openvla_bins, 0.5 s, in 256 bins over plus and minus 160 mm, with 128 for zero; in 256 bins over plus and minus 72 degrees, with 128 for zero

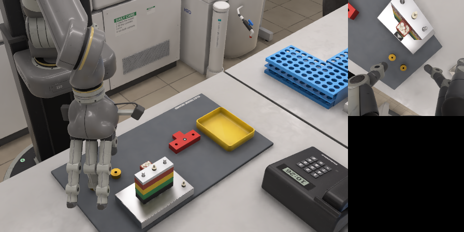R -152 106 913, 6 82 56, -13 57 -81, 96, tips 0 -60 176, 30 124 157, 0 59 178, -30 125 157. Base. Camera 769, 2 -76 -65

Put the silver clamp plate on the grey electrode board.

182 111 101 112 186 138 165 128 128 128 128 128 128 128 128 128 128 128 128 128 128 128
